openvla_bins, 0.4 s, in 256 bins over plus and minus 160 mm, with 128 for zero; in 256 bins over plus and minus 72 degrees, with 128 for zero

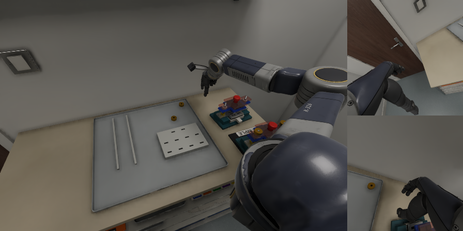R 156 -126 794, -1 71 70, 3 -70 71, 42, tips 15 18 125, 24 75 126, 6 75 126, -10 40 66, -22 39 59. L -562 225 134, 0 72 69, 56 57 -59, 96, tips 15 12 123, 21 -106 124, 4 -106 125, -13 -107 122, -28 -104 102. Base. Head -34 44. Camera 602, 0 -72 -70

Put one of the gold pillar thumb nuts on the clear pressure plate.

64 136 167 127 118 118 98 128 130 128 128 128 127 128 127 128 128 128 129 128 128 128 128 128 128 128 128 128 255 128 128 128 128 128 128 128 128 128 128 128 128 128 128 128 128 128 128 128 128
